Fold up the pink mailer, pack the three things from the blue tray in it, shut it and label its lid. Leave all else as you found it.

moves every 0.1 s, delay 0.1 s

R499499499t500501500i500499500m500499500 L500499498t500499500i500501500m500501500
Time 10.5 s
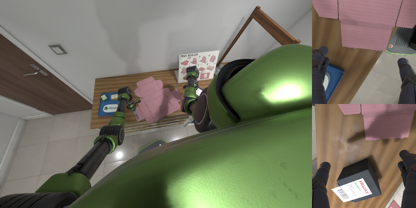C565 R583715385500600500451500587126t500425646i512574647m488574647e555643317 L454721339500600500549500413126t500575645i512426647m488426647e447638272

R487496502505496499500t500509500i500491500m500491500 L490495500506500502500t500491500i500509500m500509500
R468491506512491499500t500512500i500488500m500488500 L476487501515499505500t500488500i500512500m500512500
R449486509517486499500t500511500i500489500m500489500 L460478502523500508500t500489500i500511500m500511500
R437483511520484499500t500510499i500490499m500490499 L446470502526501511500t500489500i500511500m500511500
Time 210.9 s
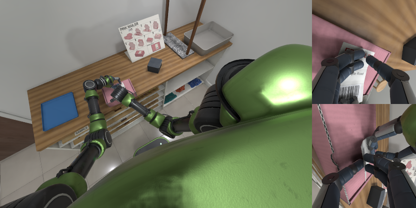C565 R436672360463556574475417550000t500493645i512507646m488508646e524651286 L427676380533585541554447565002t500512645i512493645m488493645e431640266

Rt500499500i500499500m500499499 Li500490504m500490504
R500497501t500499500m500499500 Lm500489504
R500495502i500501500m500501500 Li500489505m500489504
R499493503t500499500i500503500m500503500 Li500488505m500488504
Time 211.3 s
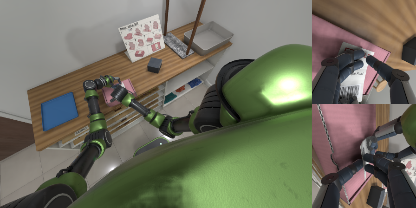C565 R436672361463556574475417550000t500492645i512507646m488508646e523651287 L427676381533585541554447565003t500512645i512492645m488492645e431640266

R499493504t500497500i500504500m500504500 Li500488505m500487504
R499493504t500496500i500505500m500505500 Li500487505m500487504
R499493504t500486500i500512500m500512500 Lm500487504
Rt500483500i500512501m500512501 Li500487504m500487504
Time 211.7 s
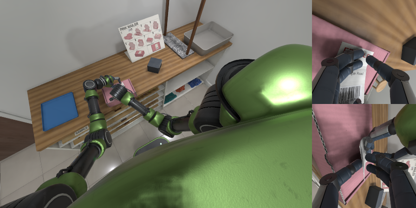C565 R435670362463556574475417550007t500488645i512512646m488512646e522651288 L427676381533585541554447565004t500512645i512491646m488491646e431640266

Rt500484500 Li500486504m500486504
Rt500489499
Rt500494500 Li500485505
Rt500498500m500501500 Lm500486504
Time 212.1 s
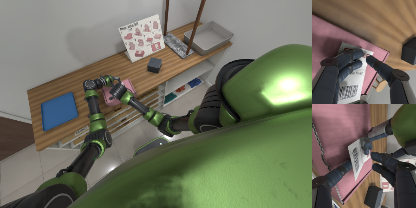C565 R435669362463556574475417550036t500469645i512522647m488522647e522650288 L427675381533585541554447565005t500512645i512490646m488490646e431640266

Rt500501500 Li500485505
Rt500503500 Lm500486504
Rt500504500 Li500485505
Rt500504500 Li500484505m500485504
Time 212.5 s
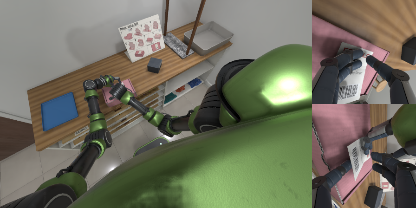C565 R435669362463556574475417550034t500471645i512522647m488523647e522650288 L427675381533585541554447565005t500512645i512490646m488490646e431640266

Rt500504501
Rt500504501 Li500484505
Rt500503500
Li500484505m500485505
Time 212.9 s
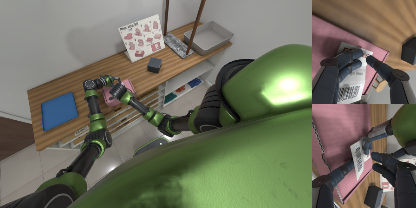C565 R435669362463556574475417550030t500476646i512522647m488523647e522650288 L427675381533585541554447565005t500512645i512490646m488489646e431640266

Li500483505
Rt500501500
hold
hold
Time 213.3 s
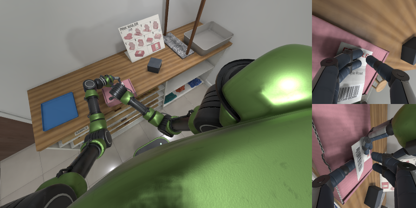C565 R435669362463556574475417550029t500477645i512522647m488523647e522650288 L427675381533585541554447565006t500512645i512489647m488489647e431640266

hold
Rt500499500
hold
Li500483504
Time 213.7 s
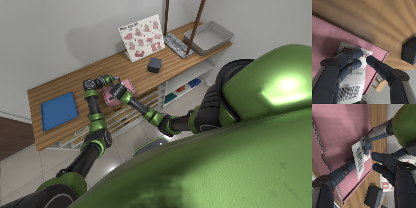C565 R435669362463556574475417550029t500477645i512522647m488523647e522650288 L427675381533585541554447565006t500512645i512489647m488489647e431640266

Rt500499500
R501500499
R501500497 Lm500486504
R502500496 Li500482505
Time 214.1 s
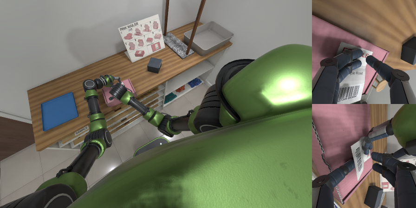C565 R435669362463556574475417550030t500476646i512522647m488523647e522650288 L427675381534585541554447565006t500512645i512489647m488489647e431640266

R502500495
R503500494
R503500493
R504500491t500501499
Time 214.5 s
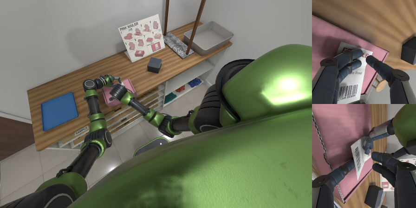C565 R435669361463555575475417550031t500475646i512522647m488523647e523651287 L427675381534585541554447565006t500512645i512489647m488489647e431640266

R505500489t500502499
R507500486
R508499484
R509498483
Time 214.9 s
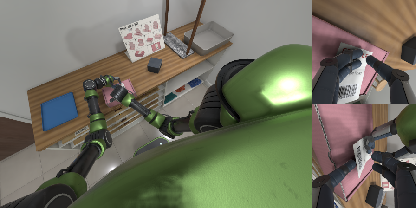C565 R437669358463555575475417550029t500476646i512522647m488523647e524651286 L428675380534585541554447565006t500512645i512489647m488488647e431641266

R507500487
R504501492t500499500 Li500482504
R502501496
hold
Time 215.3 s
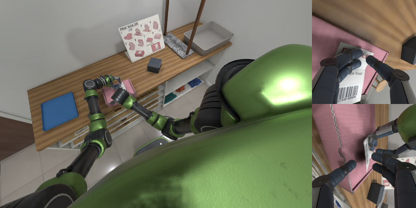C565 R439669354463556574475417550030t500476645i512522647m488523647e527652284 L427675381534585541554447565006t500512645i512489647m488488647e431640266

hold
Lm500487503
hold
hold
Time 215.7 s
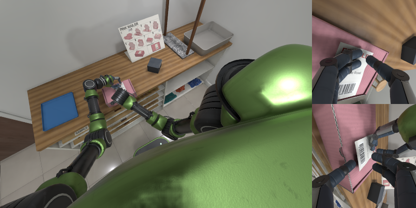C565 R439669354463556574475417550030t500476645i512522647m488523647e527652284 L427675381534585541554447565006t500512645i512489646m488488647e431640266

hold
R500501501 Lm500488504
R500502502 Li500482505
hold
hold
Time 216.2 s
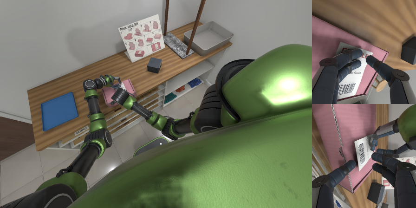C565 R439670355463556574475417550030t500476645i512522647m488523647e527652284 L427675381533585541554447565007t500512645i512489646m488488647e431640266

R500500500
hold
Lm500489504
R506497499 L500506499
R522492497 L500496499
